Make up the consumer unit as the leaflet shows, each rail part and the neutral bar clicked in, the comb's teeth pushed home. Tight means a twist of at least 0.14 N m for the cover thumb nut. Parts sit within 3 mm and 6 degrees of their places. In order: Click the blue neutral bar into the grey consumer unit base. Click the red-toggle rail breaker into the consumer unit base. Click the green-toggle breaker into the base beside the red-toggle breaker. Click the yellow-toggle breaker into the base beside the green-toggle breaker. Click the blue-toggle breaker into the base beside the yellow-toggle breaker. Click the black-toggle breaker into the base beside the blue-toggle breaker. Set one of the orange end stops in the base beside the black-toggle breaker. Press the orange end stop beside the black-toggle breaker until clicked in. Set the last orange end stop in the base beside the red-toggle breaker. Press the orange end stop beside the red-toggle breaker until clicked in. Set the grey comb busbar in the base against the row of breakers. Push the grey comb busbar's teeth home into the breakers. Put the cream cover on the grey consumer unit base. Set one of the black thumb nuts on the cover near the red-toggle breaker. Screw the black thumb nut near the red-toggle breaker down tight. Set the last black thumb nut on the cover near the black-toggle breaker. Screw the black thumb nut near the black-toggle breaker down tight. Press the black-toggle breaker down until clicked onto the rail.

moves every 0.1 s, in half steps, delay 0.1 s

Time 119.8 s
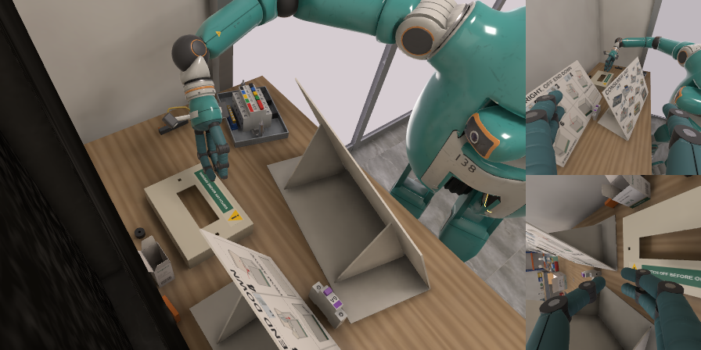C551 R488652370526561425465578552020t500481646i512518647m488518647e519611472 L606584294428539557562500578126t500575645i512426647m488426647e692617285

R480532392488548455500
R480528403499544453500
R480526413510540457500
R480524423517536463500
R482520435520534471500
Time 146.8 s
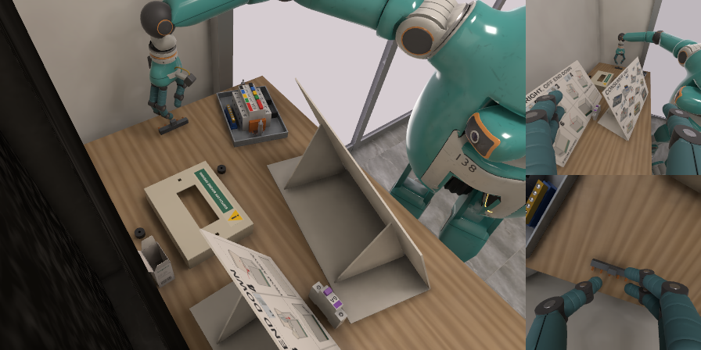C551 R453669438500600500452500412029t500477645i512522647m488522646e519599472 L606584294428539557562500578126t500575645i512426647m488426647e692617285

R505530507
R505546505
R502552500
R500538500
R500520500
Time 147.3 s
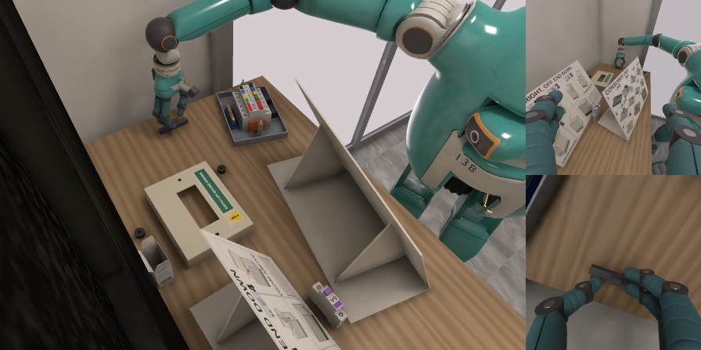C551 R454679439500600501453501412029t500476645i512522647m488522646e519604473 L606584294428539557562500578126t500575645i512426647m488426647e692617286

hold
R500502500
Rt500504500i500495499m500497500
Rt500505500i500494499m500496500
hold
Rt500505500i500495500m500496500
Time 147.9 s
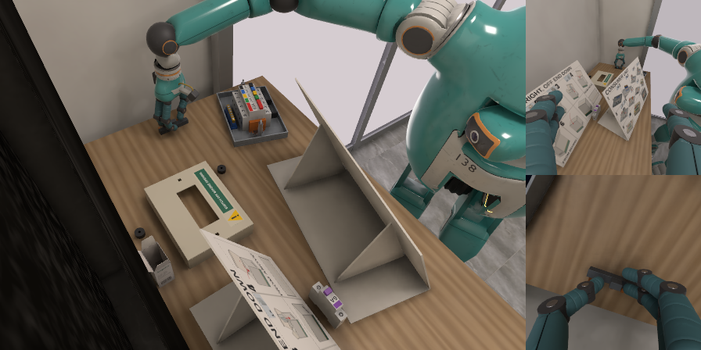C551 R454680439500600501453501412022t500480645i512519646m488520646e519606472 L606584294428539557562500578126t500575645i512426647m488426647e692617286

Rt500505500i500496500m500496500
Rt500505500i500496500m500496500
Rt500505500i500496500m500496500
Rt500505500i500496500m500496500
Rt500501500i500501500m500500501
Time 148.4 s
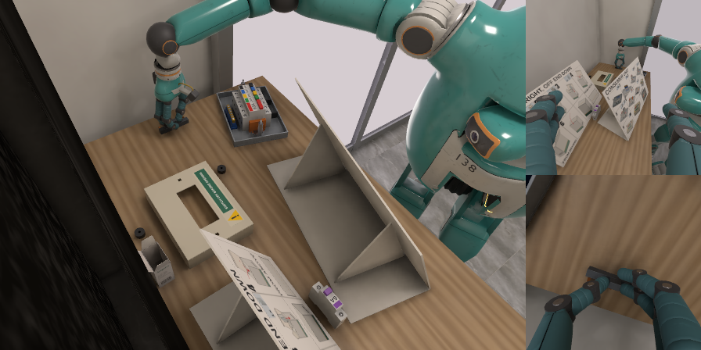C551 R454680439500600501453501412011t500486646i512513646m488515646e519606472 L606584294428539557562500578126t500575645i512426647m488426647e692617286

Rt500503498i500499499m500497499
Rt500506497i500497499m500495498
Rt500508496i500495498m500493497
Rt500507497
Ri500497499m500492498
Rm500492497
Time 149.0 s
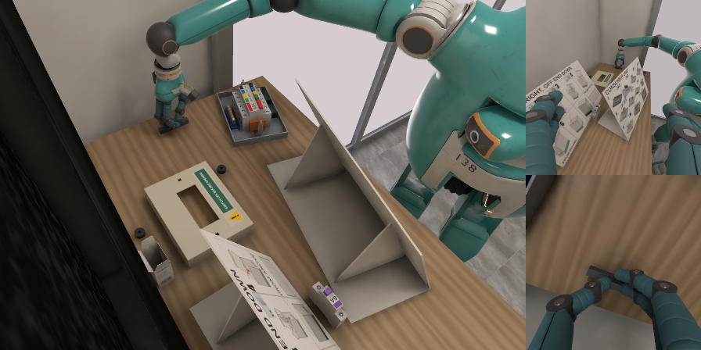C551 R454680439500600501453501412006t500489644i512508644m488515646e519606472 L606584294428539557562500578126t500575645i512426647m488426647e692617286

hold
Ri500499500
R500498502
R500480500
R502456500500498500500
R508436501500496500500
R515428505500492500500
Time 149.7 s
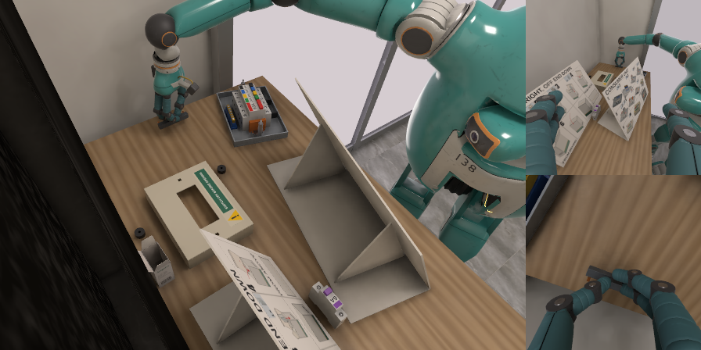C551 R455674440500600501454501411005t500489644i512507644m488515646e519603473 L606584294428539557562500578126t500575645i512426647m488426647e692617286

R523438506500488500500
R529454508500486498500
R537460511500482498500
R546460515500476500500
R565458523500466500500
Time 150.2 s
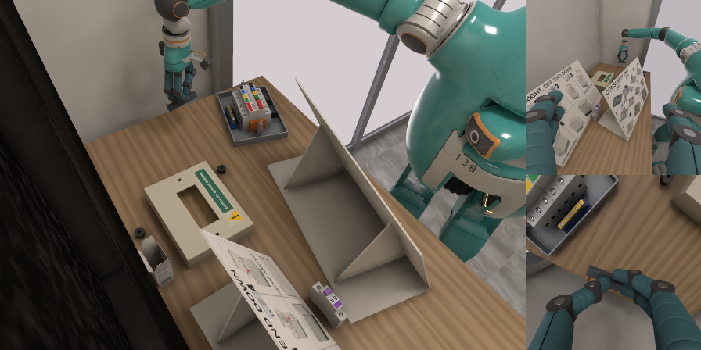C551 R463659442500600501466501406005t500489644i512507644m488515646e524593480 L606584294428539557562500578126t500575645i512426647m488426647e692617286

R582458530500456500500
R599462535500448500500e567528574
R611468537500442500500
R616480541500440498500
R618492541500438498500
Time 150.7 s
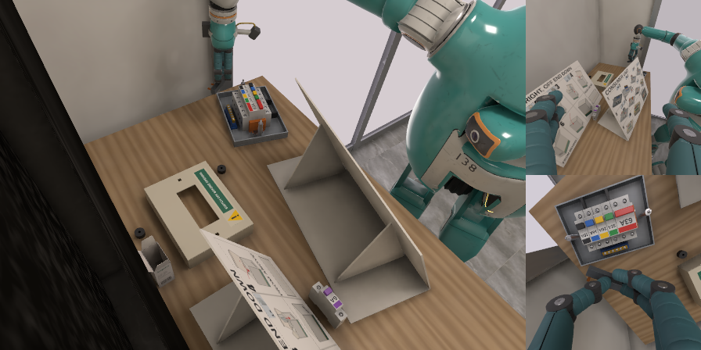C551 R489649451499600500513501401005t500489644i512507644m488515646e541601499 L606584294428539557562500578126t500575645i512426647m488426647e692616286

R619504539500438498500
R617514539500438498500
R600528533500448498500
R579546525500458498500
R544570513500476498500t500505499m500491497
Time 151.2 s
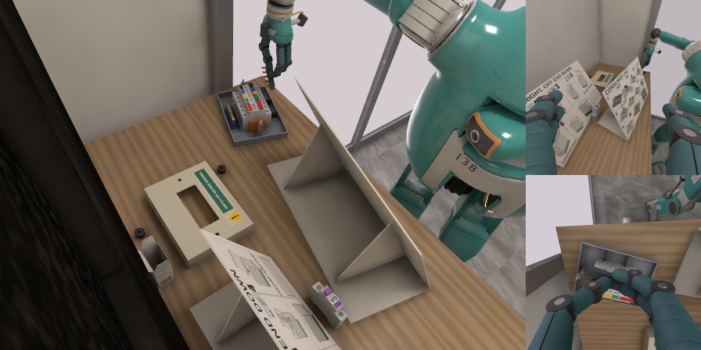C551 R518652462499600501562501421005t500489644i512507644m488515646e567610513 L607584294428539557562500578126t500575645i512426647m488426647e692617286

R514586503
R500576498
R498554500
R500528500t500507498i500499500m500490497
hold
